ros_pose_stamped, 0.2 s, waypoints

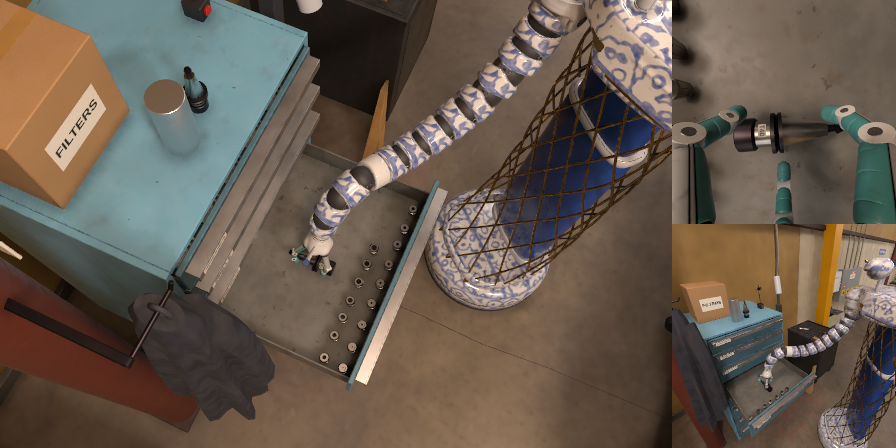R 885 46 78, 22 15 -96, 23 -97 -10, 93, tips 0 -55 146, 47 27 147, -47 27 147. Camera 1083 645 2008, -15 -33 -93, -93 35 2
pose: {position: {x: 0.8853, y: 0.0457, z: 0.0777}, orientation: {x: -0.985, y: -0.110, z: -0.117, w: 0.064}}
gripper: {position: 0.0930}
thumb: {thumb_x: 0.0000, thumb_y: -0.0548, thumb_z: 0.1465}
index: {index_x: 0.0473, index_y: 0.0272, index_z: 0.1466}
middle: {middle_x: -0.0470, middle_y: 0.0269, middle_z: 0.1472}

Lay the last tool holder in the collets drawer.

pose: {position: {x: 0.8875, y: 0.0406, z: 0.1429}, orientation: {x: -0.984, y: -0.084, z: -0.149, w: 0.039}}
gripper: {position: 0.0940}
thumb: {thumb_x: 0.0000, thumb_y: -0.0552, thumb_z: 0.1464}
index: {index_x: 0.0479, index_y: 0.0276, index_z: 0.1466}
middle: {middle_x: -0.0469, middle_y: 0.0268, middle_z: 0.1470}
